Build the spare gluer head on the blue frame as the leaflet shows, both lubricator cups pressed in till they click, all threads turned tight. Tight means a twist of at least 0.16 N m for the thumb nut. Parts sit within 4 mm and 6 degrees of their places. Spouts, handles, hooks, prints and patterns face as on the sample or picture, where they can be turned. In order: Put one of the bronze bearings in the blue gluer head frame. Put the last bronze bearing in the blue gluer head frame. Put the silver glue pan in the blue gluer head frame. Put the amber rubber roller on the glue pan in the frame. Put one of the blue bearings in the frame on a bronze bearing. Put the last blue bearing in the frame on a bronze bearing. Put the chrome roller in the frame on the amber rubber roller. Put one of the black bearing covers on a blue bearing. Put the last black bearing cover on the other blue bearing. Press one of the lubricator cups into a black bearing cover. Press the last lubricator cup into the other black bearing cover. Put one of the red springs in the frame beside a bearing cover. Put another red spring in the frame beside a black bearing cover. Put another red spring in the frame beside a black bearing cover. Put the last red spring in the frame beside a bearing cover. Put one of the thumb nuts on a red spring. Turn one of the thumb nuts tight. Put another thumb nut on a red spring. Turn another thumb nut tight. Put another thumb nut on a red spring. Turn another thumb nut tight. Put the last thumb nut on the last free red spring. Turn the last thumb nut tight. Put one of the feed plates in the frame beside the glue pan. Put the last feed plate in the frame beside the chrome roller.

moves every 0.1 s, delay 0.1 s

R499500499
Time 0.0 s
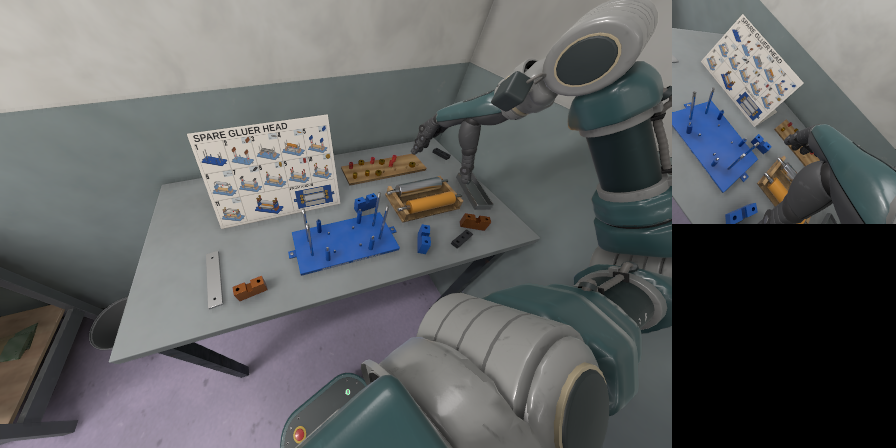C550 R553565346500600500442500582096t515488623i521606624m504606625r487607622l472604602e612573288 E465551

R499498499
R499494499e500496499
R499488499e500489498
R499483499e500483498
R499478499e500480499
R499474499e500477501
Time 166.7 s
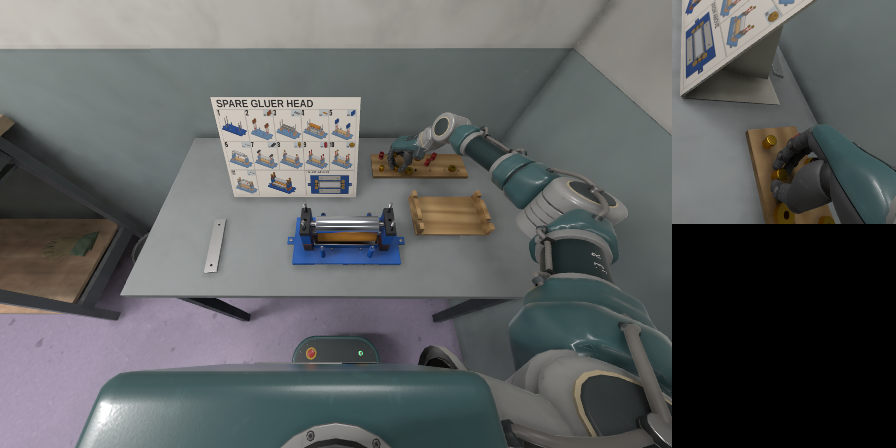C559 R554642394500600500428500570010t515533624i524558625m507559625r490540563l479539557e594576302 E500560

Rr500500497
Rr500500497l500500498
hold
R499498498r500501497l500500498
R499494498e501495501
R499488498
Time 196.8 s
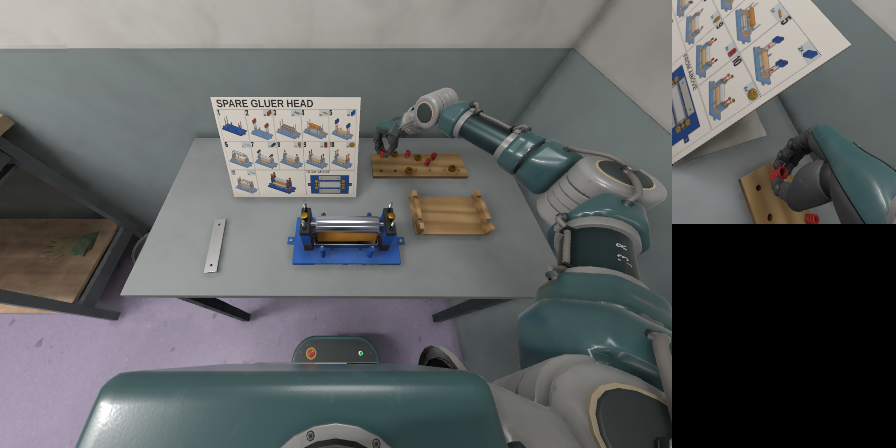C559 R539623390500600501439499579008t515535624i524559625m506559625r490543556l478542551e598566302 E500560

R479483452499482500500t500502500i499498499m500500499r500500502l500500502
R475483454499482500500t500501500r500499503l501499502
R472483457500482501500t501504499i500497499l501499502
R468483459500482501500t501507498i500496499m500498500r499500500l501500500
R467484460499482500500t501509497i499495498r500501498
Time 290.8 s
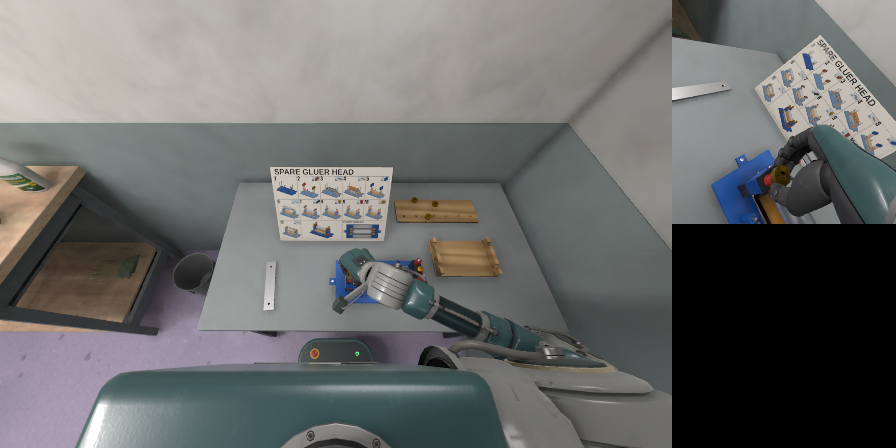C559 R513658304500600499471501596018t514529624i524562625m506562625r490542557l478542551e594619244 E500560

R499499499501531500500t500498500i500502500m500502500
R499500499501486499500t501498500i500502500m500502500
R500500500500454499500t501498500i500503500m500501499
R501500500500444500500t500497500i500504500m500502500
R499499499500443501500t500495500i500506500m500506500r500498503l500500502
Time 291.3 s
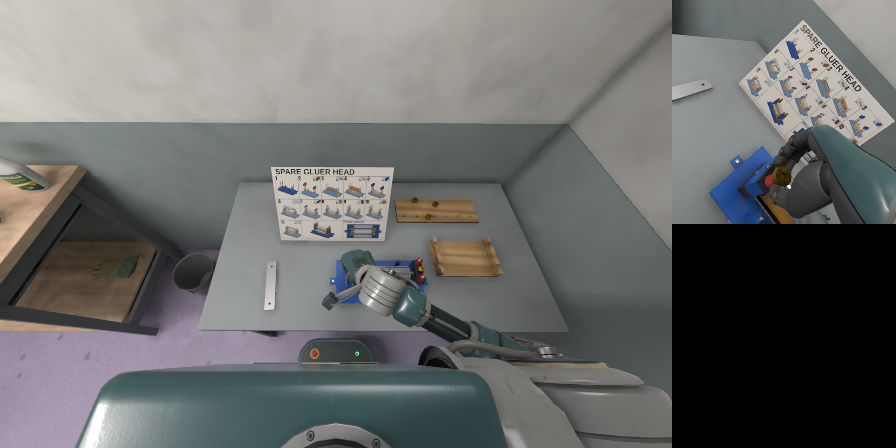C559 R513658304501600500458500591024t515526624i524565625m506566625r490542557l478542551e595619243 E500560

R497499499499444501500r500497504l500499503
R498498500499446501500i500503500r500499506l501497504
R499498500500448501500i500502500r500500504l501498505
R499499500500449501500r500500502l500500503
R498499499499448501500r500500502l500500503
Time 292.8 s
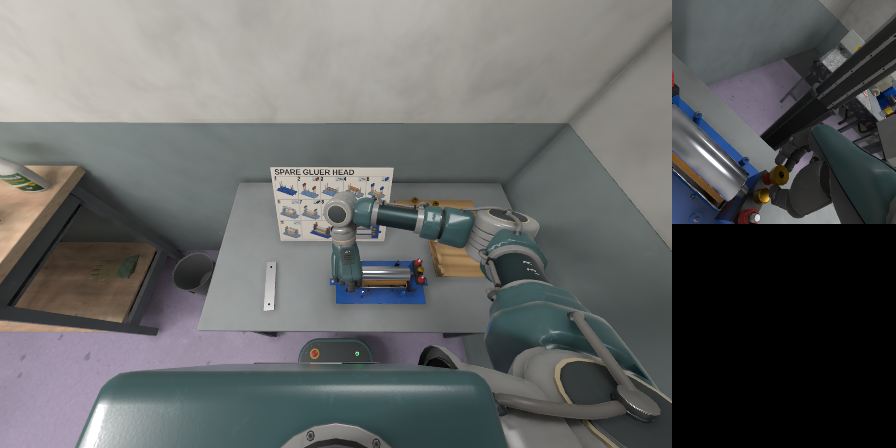C559 R513658302499600500527500404024t515526624i524566625m506564625r490540566l478539559e580595301 E500560

R499499500500526499500t501516496i499496499m500495498r500500498l501500498
R500501499500548500500t503527491i498489496m500489495r500500497
R500500498500552500500t504529489i498486496m500488495r500500497l501500497
R500500497500553500500t506530488i498485495m500489495r500500497
R499500497500553500500t508529487m499489495r500500497l500500498
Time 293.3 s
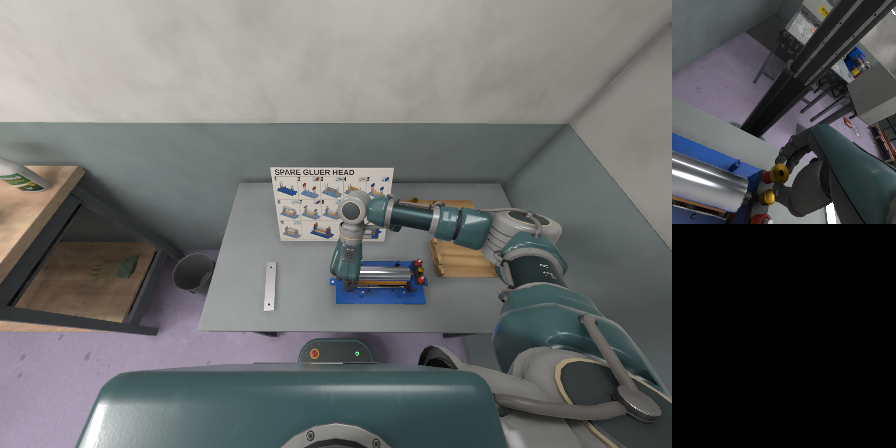C559 R513658303500600500465501406015t511532623i523563624m506560623r490540563l479539556e590593295 E500560

R499500497500553500500t509530487i498486495m499488495r500500497l500500498
R499500497499553500500t509527490i499488496m499490496r500500497l500501498
R498500497500553500500t509523492i499490497m500492497r500500497l501501498
R498500497500552500500t508518494i499492498m500494498l500501498
R498500497500551501500t508513497i499495499m500497499r500501498l500501498
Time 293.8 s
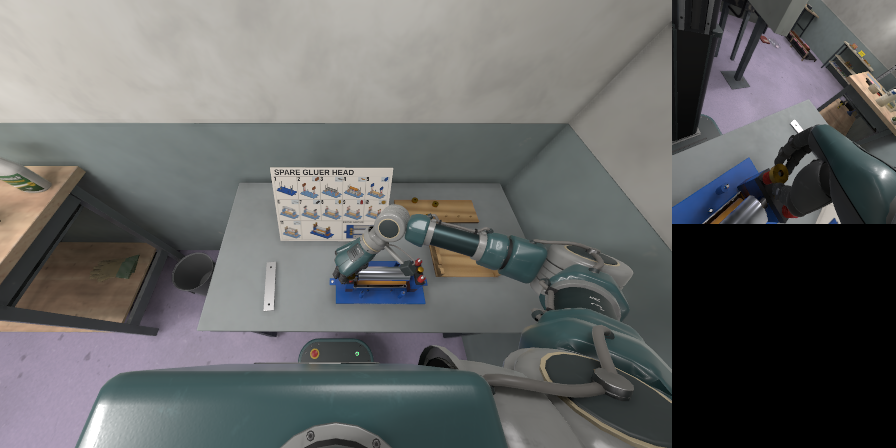C559 R513658303501600500407501464015t512531623i524564625m506560624r490540559l479540553e603593281 E500560

R498500496500549501500t507508498i499497499m500499500
R497500496500548500500t506505499i499498499m500500501l500501499
R497500497500548500500t505505499r499502500
R497500497501549500500t505508498i499497499m500499499
R497500497501551500500t505514496i499494499m500496498
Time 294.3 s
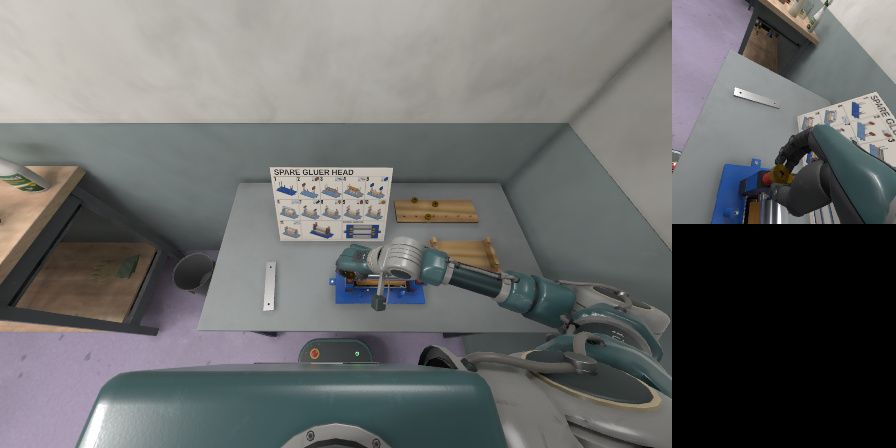C559 R513658303501600499412501548018t515529624i523564624m506561625r490542557l478542552e610597265 E500560

R497500498501553501500t505518494i499492498m500493497
R497500499501553501500t505523492i499490497m500491496r500501499
R497499499501541500500
R497499499501521500500t505521493m500493497
Rt506520494i499492498
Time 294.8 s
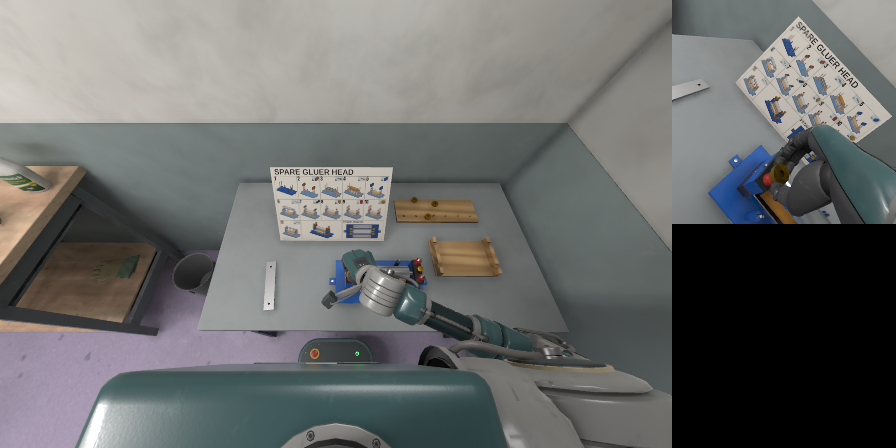C559 R513658304500600500474500596016t514531624i523563625m506561624r490543557l478542551e597617248 E500560

R497499499500501500500t506519494i499493498r500500499
Rt506517495i499494498m499494498
Rt505513497i499495499m500496499
R496500499500512500500t504510497i499496499m500497499
R496500500500532500500t504509498i500497499m500498499
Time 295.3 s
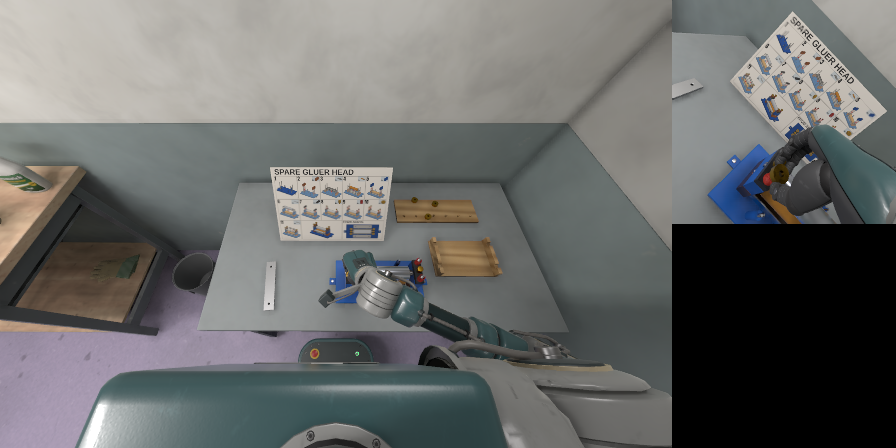C559 R513658303500600500481500598017t515530624i523564625m506561625r490543556l478542551e593619246 E500560

R496499499501534500500t502505499i500498500m500499500
R496499499501519500500t500501500i500501500m499500500
R497500500t501500500i500501500m500500499
Rt501499500i500502500m500501500
Rt501499500i500503500m500502500
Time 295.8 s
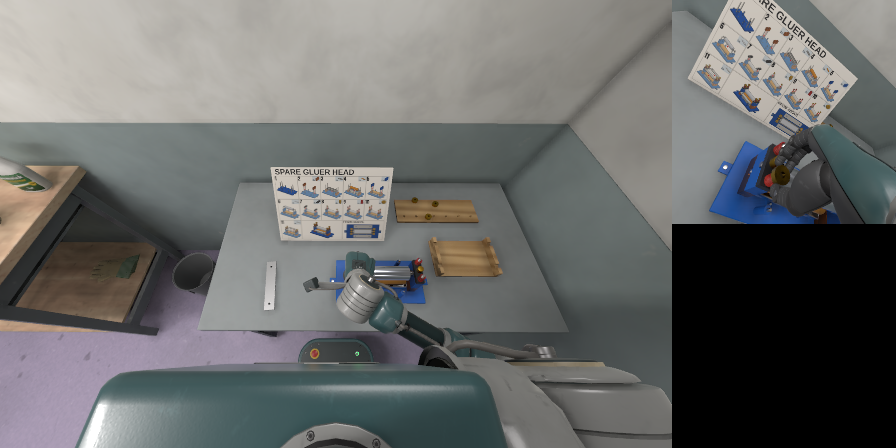C559 R513658304500600500511500599021t514528625i523565625m505563625r490543556l478542551e583626241 E500560

Rt501498500i500504500m500503500
Rt501494500i500506500m501508500r500500503l500500502
Ri500504500r500499504l500499503
Rr500496505l500499504
Rt500499500r500498505
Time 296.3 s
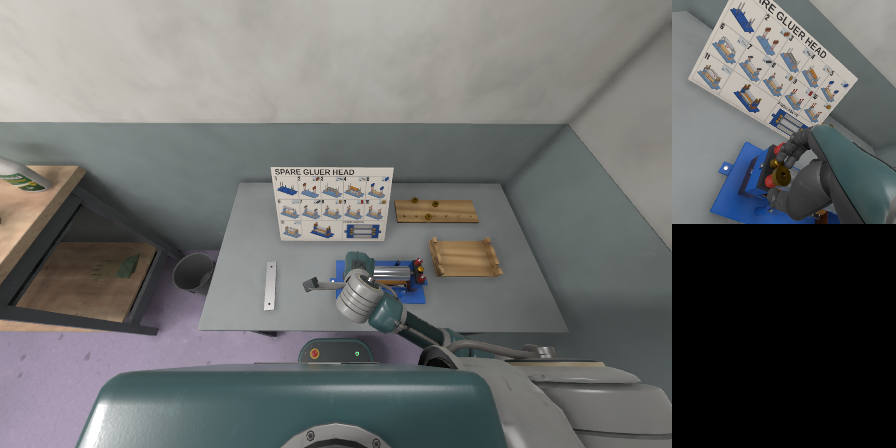C559 R513658304500600500511500599034t515522625i523571625m506571625r490542559l478541554e583626241 E500560

Rr500500504l501498504
Rr500501503
Rr500500502l501499503
Rr500500502
Rl500500501
Rr500500501
hold
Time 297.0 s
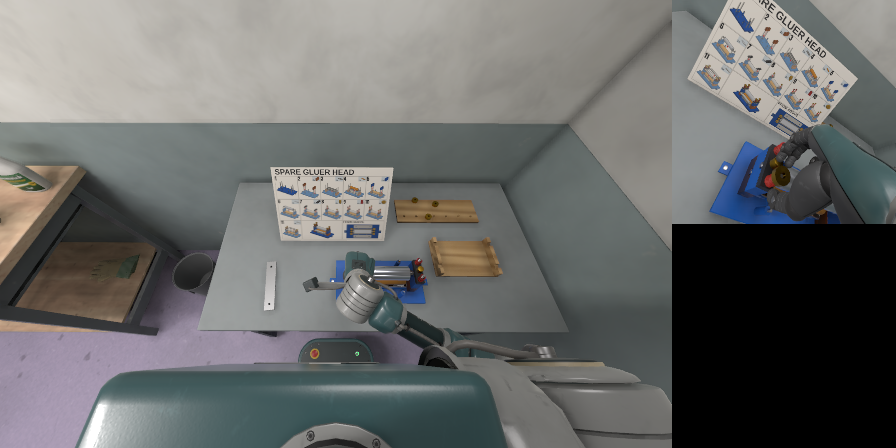C559 R513658304500600500511500599035t515521625i523571625m506572625r490540566l479539559e583626241 E500560

R500500499
hold
hold
hold
R499500500500477500500
R498500500500454500500e554463523
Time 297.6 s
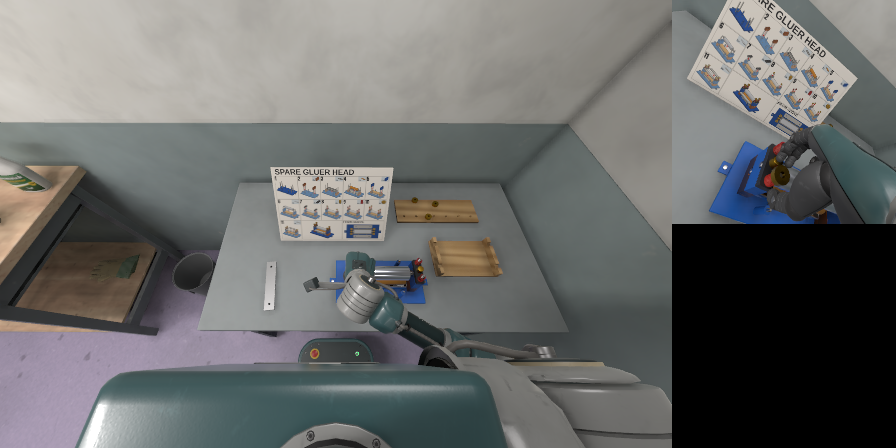C559 R513658304499600500509500600035t515521625i523571625m506572625r490540566l479539559e584626241 E500560

R500499500500443500500
R500499499500442500500
R499499499500443500500
R498499499499445501500
R498499500499449501500
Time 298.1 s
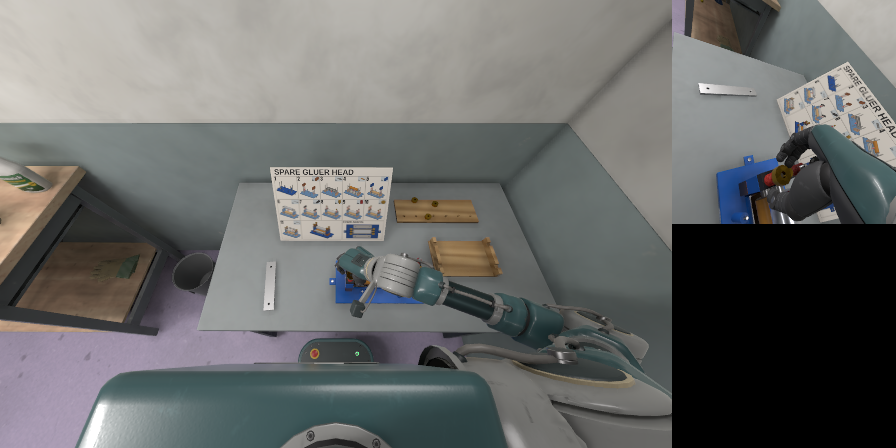C559 R513658303501600500421501561035t515521625i523571625m506572625r490540566l479539559e607605257 E500560

R499499500500451501500
R500499499500451501500
R500499499499450501500
R499499499499449501500
R498498499499446501500
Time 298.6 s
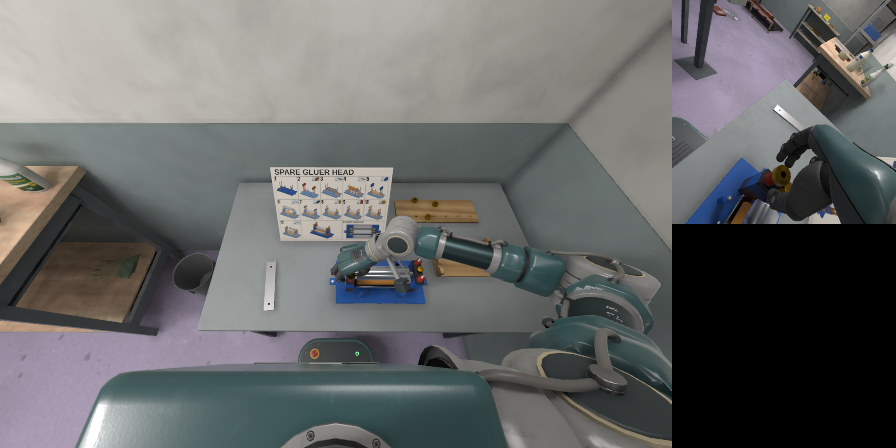C559 R513658303501600500403501477035t515521625i523571625m506572625r490540566l479539559e608592276 E500560

R498499499499443500500t500504500i500498500m500497500
R498499499500442500500t500506500i500496500m500495500
R499499499500442500500
R500499498500441499500t500505500i500496500m500495500
R499499498500441499500t500500499i500496500
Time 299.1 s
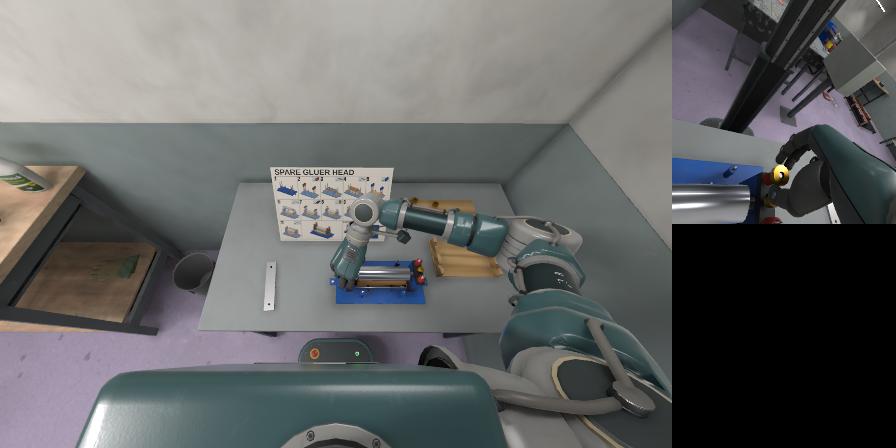C559 R513658303500600500467500406026t515526625i523568625m506567625r490540566l479539559e592593295 E500560

R499499499500441499500t500500499i500496500e459494530
R499499499500452499500t500506499i500500499r500500499
R499499499500490499500t501518495i499496498m500494497r500500497l500501498
R500500499500529499500t503529490i498489497m499488495l501500497
R501500498499549500500t503532486i498485495m499486493r500500497l501501497
